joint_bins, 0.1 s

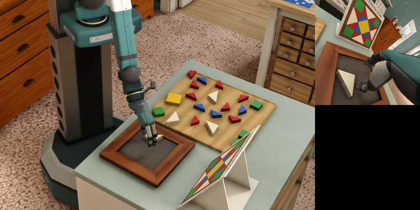R joints 8 42 113 -23 2, 647 -67 64, 19 -1 -98, 97 -16 19, 62, tips 15 8 124, 24 85 125, 6 85 125. Torso joints 644. Base. Camera 1789 -756 1352, -64 41 -65, 51 86 4

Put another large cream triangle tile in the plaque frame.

128 128 128 128 128 165 128 128 128 128 128 128 128 128 128 128 128 128 128
